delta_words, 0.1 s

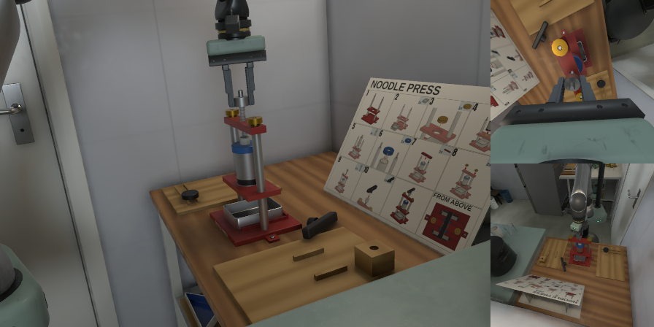R -21 124 847, 0 100 0, -100 0 -10, 29. Base. Camera 395, -3 29 96, 100 10 0

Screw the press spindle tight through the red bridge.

R near 1 cw 23 close 29 B500500500
